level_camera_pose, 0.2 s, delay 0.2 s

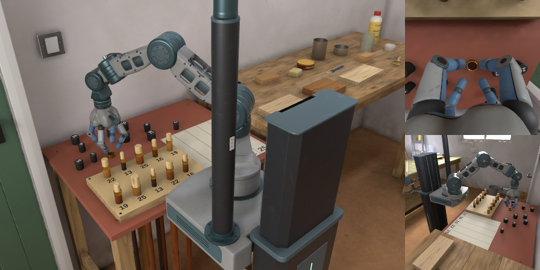R -360 771 1229, 0 100 0, -99 0 12, 48, tips 0 -33 158, 33 0 157, 0 33 158, -33 0 157. Base. Camera 827, -1 51 86, 100 2 0
R410693557500600500401500512048t500500500i500500500m500500500r500500500 B500500500

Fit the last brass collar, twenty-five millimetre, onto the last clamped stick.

R410700557499600500401500512035t500507500i496500500m500495500r504500500
